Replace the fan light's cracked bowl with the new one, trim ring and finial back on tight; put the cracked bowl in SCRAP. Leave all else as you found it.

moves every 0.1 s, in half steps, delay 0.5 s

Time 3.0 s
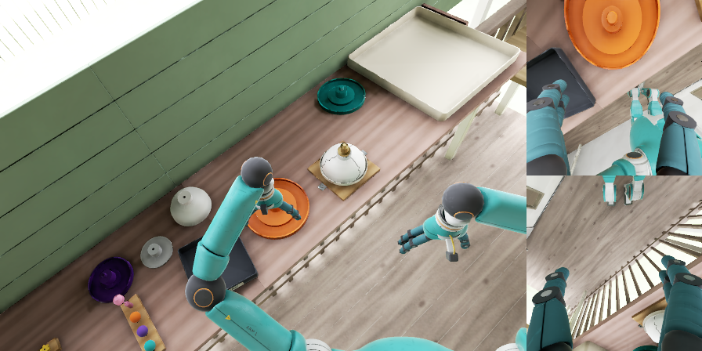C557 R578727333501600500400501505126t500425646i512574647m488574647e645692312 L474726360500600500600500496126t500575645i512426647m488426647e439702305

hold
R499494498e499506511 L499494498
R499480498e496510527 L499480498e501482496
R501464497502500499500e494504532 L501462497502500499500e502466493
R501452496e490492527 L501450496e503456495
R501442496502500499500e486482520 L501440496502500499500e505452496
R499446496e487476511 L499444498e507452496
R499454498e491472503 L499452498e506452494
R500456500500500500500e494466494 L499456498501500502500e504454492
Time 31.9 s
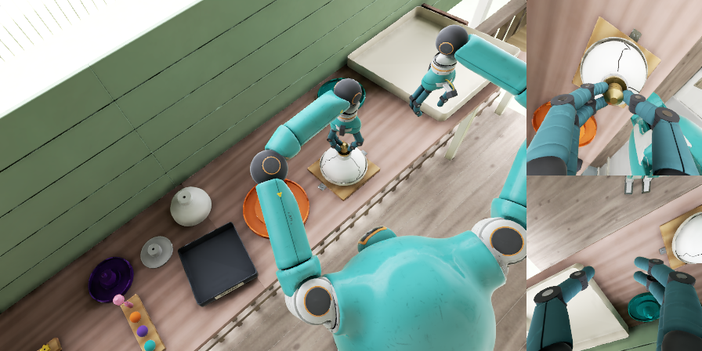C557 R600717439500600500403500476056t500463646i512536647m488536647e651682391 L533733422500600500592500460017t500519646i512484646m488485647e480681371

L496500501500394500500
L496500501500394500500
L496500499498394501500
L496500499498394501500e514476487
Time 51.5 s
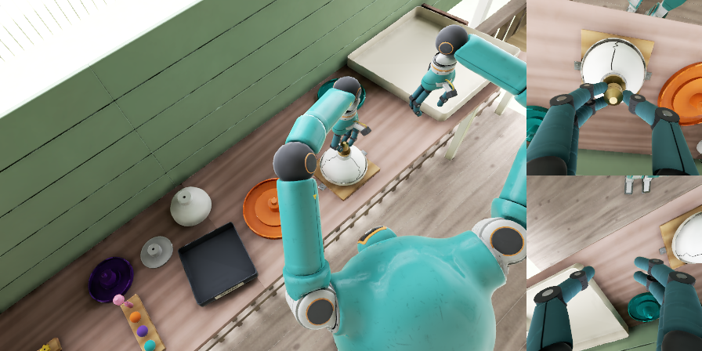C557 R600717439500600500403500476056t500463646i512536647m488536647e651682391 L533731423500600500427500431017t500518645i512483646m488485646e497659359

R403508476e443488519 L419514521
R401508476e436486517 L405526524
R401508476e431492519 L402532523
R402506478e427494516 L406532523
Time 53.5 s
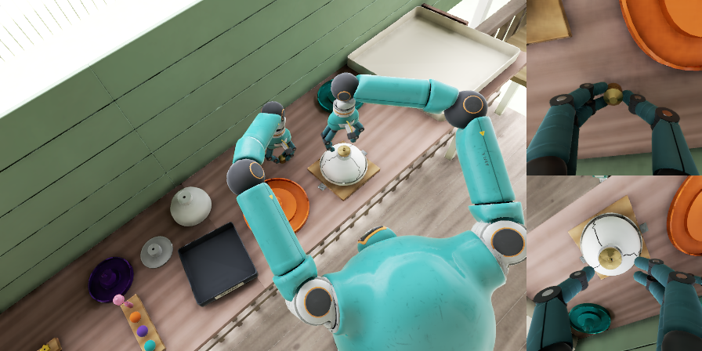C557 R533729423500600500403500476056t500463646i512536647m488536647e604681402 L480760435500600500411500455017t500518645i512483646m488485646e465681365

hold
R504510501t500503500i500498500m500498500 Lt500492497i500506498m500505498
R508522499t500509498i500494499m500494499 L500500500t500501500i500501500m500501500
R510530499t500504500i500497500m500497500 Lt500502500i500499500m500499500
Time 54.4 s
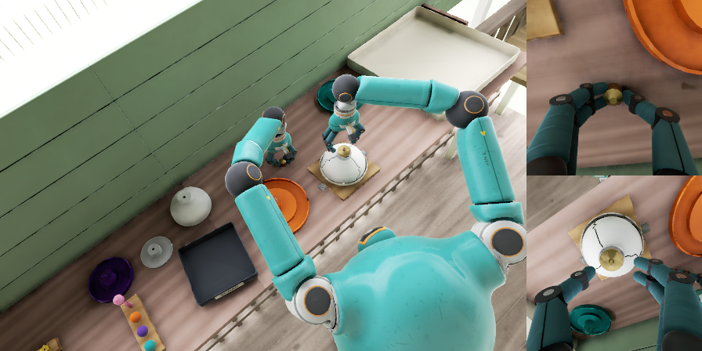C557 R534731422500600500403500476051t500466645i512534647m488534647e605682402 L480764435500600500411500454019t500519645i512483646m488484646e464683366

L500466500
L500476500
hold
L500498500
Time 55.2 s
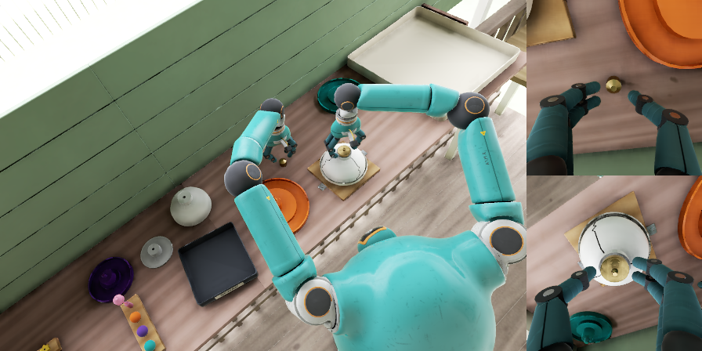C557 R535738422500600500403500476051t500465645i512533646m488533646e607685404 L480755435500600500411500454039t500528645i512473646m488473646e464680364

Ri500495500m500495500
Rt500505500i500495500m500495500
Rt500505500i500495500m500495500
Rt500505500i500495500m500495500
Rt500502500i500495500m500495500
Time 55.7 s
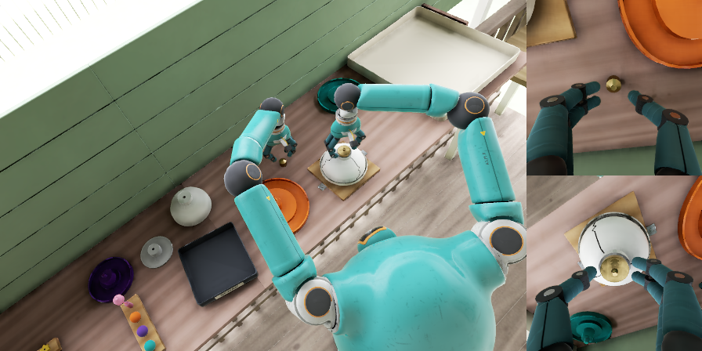C557 R535738422500600500403500476047t500468645i512531646m488531646e607685404 L480755435500600500411500454039t500529645i512472646m488473646e464679364

Ri500499500m500499500
Rt500506498i500496499m500497499
R500500500t500511497i500494498m500494498
Rt500512497i500492498m500492498
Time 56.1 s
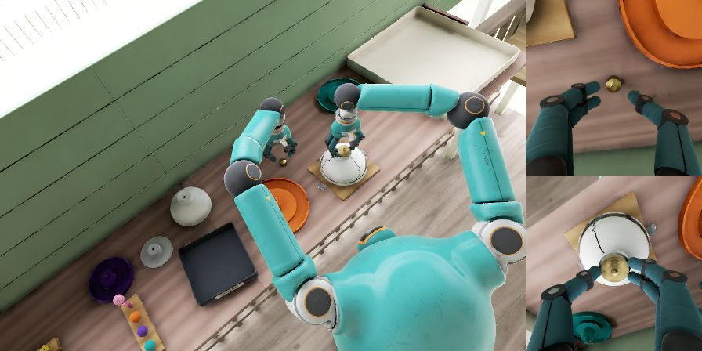C557 R535738422500600500403500476036t500473646i512526647m488526647e607685404 L480755435500600500411500454039t500529645i512472646m488473646e464679364

Ri500491498m500492498
hold
hold
R500488500 L500482500t500509500i500492500m500491500
R500472500 L500460500t500510500i500490500m500490500
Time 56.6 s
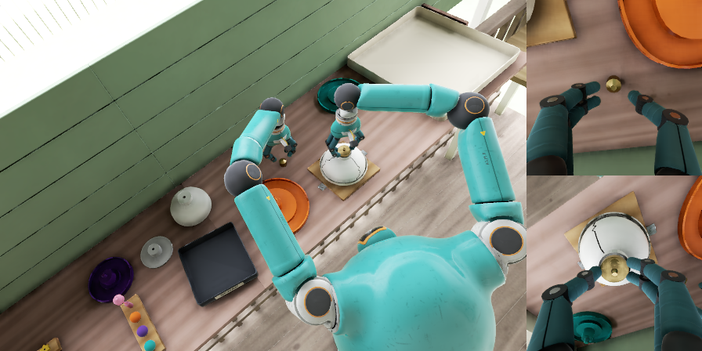C557 R535738422500600500403500476033t500474645i512525647m488524646e607685404 L480755435500600500411500454039t500529645i512472646m488473646e464679364

R500454500e496476487 L500432500
R507444502e497472486 L502412499
R533446516e518478490 L510402499
R563462536e541490497 L523410494
R582472548e556496498 L555430488500504500500
R589486550e559504501 L586462479498508501500
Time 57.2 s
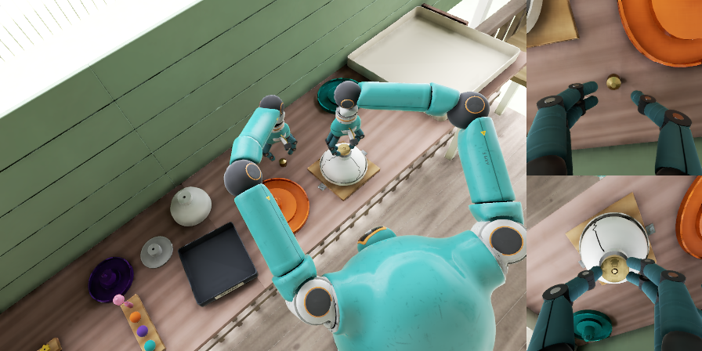C557 R535735422500600500403500476033t500475645i512525647m488524646e607684404 L480751435500600500411500454051t500535646i512467646m488467646e465678364

R589490550e559508499 L599482475498508501500
R589490552e554506497 L601492474500508500500
R587488551e550504492 L601492474502508499500
R587494551e541510497 L600500472500508500500
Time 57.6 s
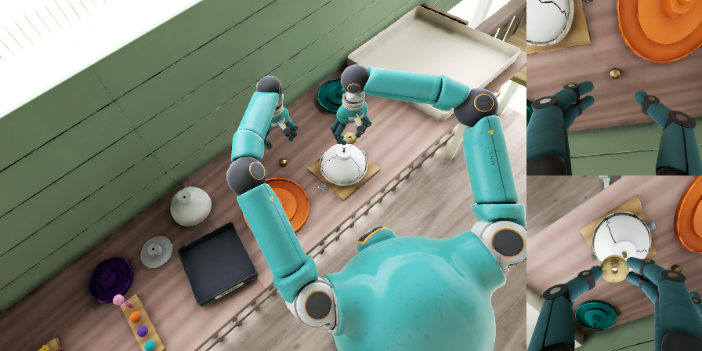C557 R542724426500600500403500476033t500475645i512525647m488524646e611679401 L482730435500600500411500455058t500538645i512463646m488463646e469672361

R584490550e538506494 L603496474500508500500
R576496544e532506494 L599506475497508499500
R557494531 L580518481499506498500
R536494519 L556538485
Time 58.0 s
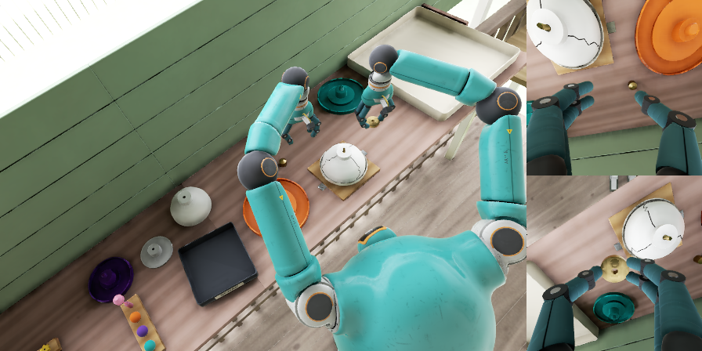C557 R561721438500600500403500476033t500475645i512525647m488524646e624680401 L502725430500600500408500460058t500538645i512463646m488463646e477666360

R516498509 L530558490499502498500
L511564496
L502554499
R498500501 L500540500
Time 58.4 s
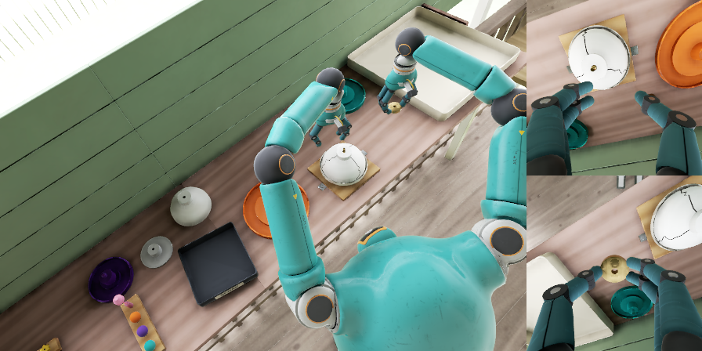C557 R579720448500600500403500476033t500475645i512525647m488524646e632682400 L525725425499600500406499465058t500538645i512463646m488463646e487663361

L500520500
hold
L500500500
hold
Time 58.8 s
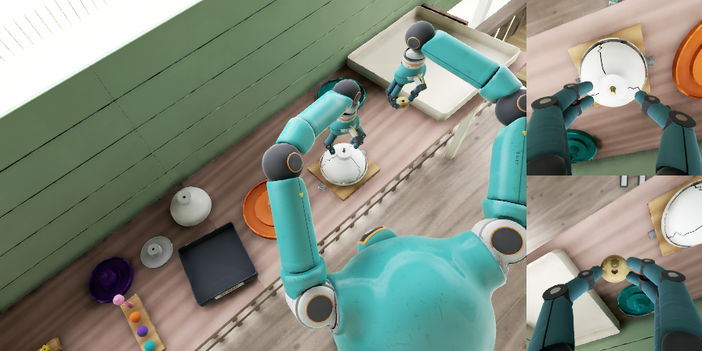C557 R584719451500600500403500476033t500475645i512525647m488524646e634682400 L533734423500600500406500467058t500538645i512463646m488463646e490665363

Lt500496500i500504500m500504500
Lt500495500i500505500m500505500
Lt500495500
Lt500495500i500505500m500505500
Lt500495500i500505500m500505500
Lt500495500i500505500m500505500
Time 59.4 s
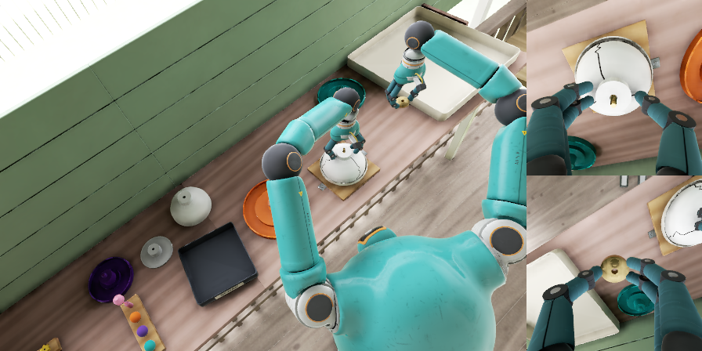C557 R584719451500600500403500476033t500475645i512525647m488524646e633682400 L533741423500600500406500467058t500538645i512463646m488463646e490667364

Lt500495500i500505500m500505500
Lt500500499i500501500m500499500
Lt500494498i500504499m500504499
Lt500487497i500508498m500509498
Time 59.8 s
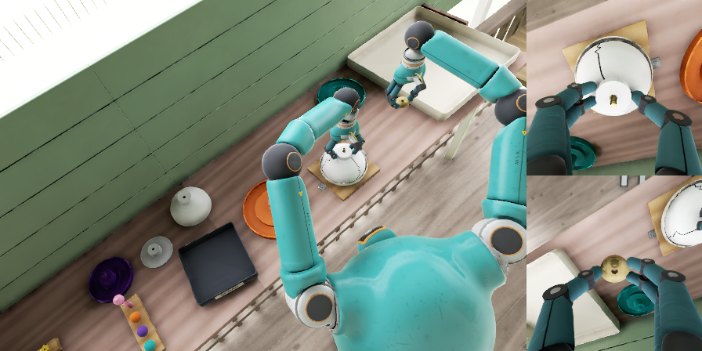C557 R584719451500600500403500476033t500475645i512525647m488524646e633682400 L533741423500600500406500467047t500532646i512468646m488469646e490667364

Lt500482495i500512497m500513497
Li500512497
Li500514497m500513497
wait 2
L500480500
L500458500
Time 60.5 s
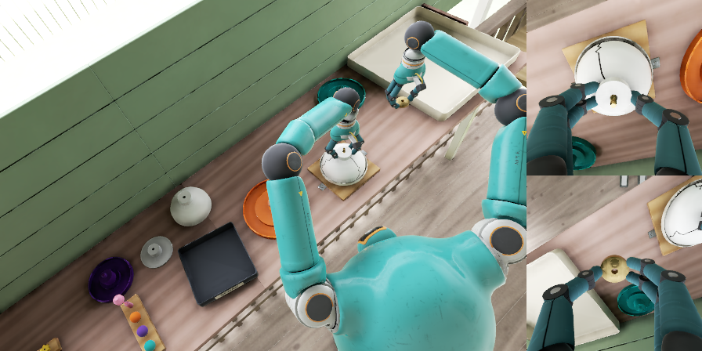C557 R584719451500600500403500476033t500475645i512525647m488524646e633682400 L533741423500600500406500467039t500528645i512471646m488472646e490667364

L500430500
L497408499
L492396494
L478406486
L451440466
L423474448501500502500
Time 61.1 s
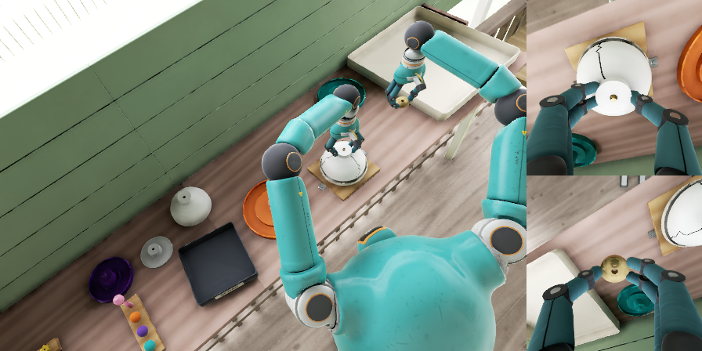C557 R584719451500600500403500476033t500475645i512525647m488524646e633682400 L533737423500600500406500467039t500528645i512472647m488472646e490666363

L410498440e416470438
L410508440e416480438
L412512439e419490441
L412512439
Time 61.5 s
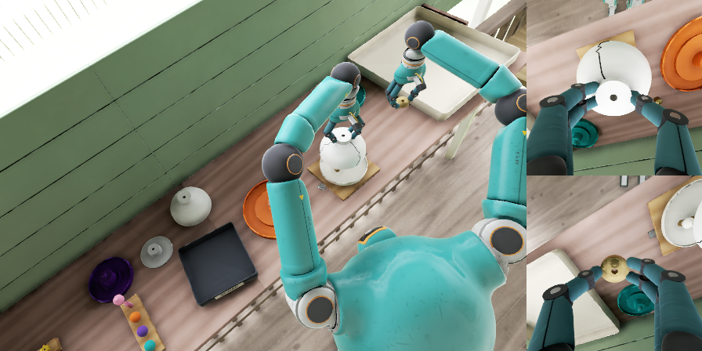C557 R584719451500600500403500476033t500475645i512525647m488524646e633682400 L531716421500600500406500467039t500528645i512472647m488472646e490660359

L412512439
L410510440e413526443
L410510440
L410512440e418542439
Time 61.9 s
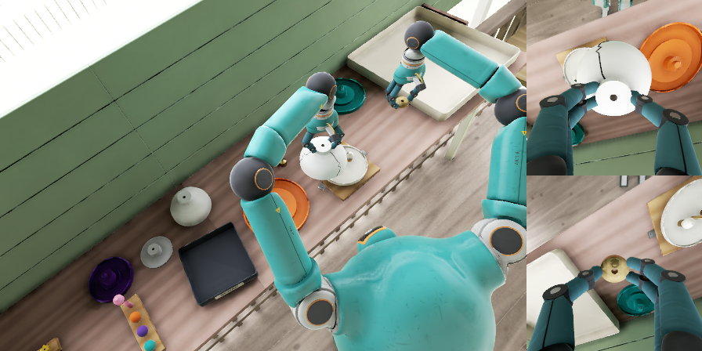C557 R584719451500600500403500476033t500475645i512525647m488524646e633682400 L513714409500600501405500467039t500528645i512472647m488472646e473654346

L412508439e423548435
L412510439
L410512440
L411510442e443562431
